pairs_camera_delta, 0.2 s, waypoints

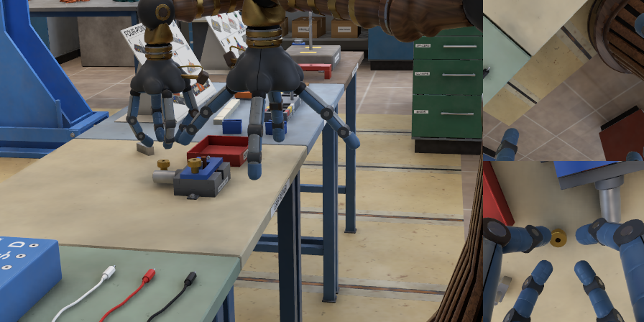R -175 -53 1812, 3 96 29, -95 12 -29, 47, tips 0 -33 178, 34 0 179, 0 34 179, -33 -1 179. L 45 -18 1377, 4 96 29, 22 -29 93, 195, tips 0 110 179, 146 0 157, 0 -110 179, -146 0 157. Base. Camera 1352, -4 -96 -29

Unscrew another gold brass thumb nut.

R: position x=+11 y=-10 z=-27 rotation rx=+0.7 ry=+21.7 rz=+6.0 grip=+1 thumb thumb_x=+0 thumb_y=+0 thumb_z=+0 index index_x=+1 index_y=+0 index_z=+0 middle middle_x=+0 middle_y=+0 middle_z=+0 ring ring_x=+0 ring_y=+0 ring_z=+0 | L: rotation rx=-0.1 ry=+0.0 rz=+0.0 thumb thumb_x=+0 thumb_y=+0 thumb_z=+0 index index_x=+0 index_y=+0 index_z=+0 ring ring_x=+0 ring_y=+0 ring_z=+0
